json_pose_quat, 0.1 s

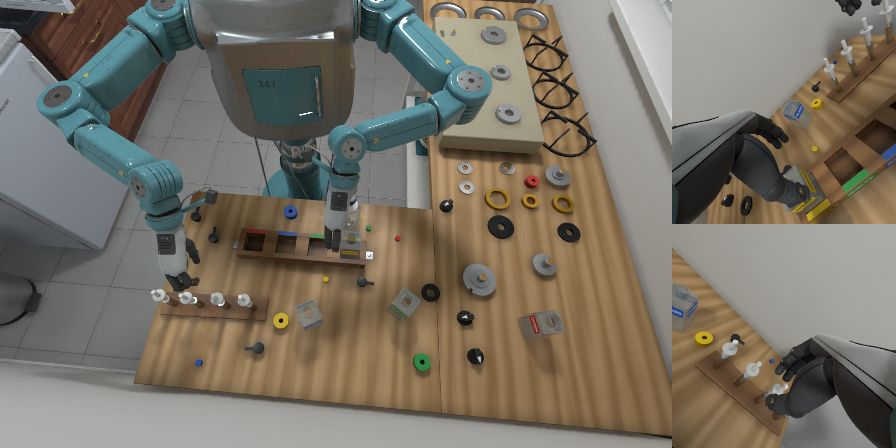R 606 -214 191, 0 0 -100, 99 -10 0, 30, tips 15 24 124, 24 69 125, 6 69 125. L 521 105 165, 0 0 -100, -98 17 0, 68, tips 15 -5 124, 23 -88 125, 6 -88 125. Base. Camera 848 79 893, -43 4 -90, 8 100 1
{"right": {"position": [0.606, -0.214, 0.191], "rotation": [0.001, 0.743, 0.669, -0.001], "gripper": 0.030, "thumb": [0.015, 0.024, 0.124], "index": [0.024, 0.069, 0.125], "middle": [0.006, 0.069, 0.125]}, "left": {"position": [0.521, 0.105, 0.165], "rotation": [0.001, -0.642, 0.766, 0.002], "gripper": 0.068, "thumb": [0.015, -0.005, 0.124], "index": [0.023, -0.088, 0.125], "middle": [0.006, -0.088, 0.125]}, "base": [0.000, 0.000, 0.000]}

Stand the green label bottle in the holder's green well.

{"right": {"position": [0.607, -0.215, 0.191], "rotation": [0.001, 0.742, 0.670, -0.001]}, "left": {"position": [0.522, 0.106, 0.166], "rotation": [0.001, -0.644, 0.765, 0.002], "gripper": 0.070, "thumb": [0.015, -0.003, 0.124], "index": [0.023, -0.090, 0.125], "middle": [0.006, -0.090, 0.125]}}
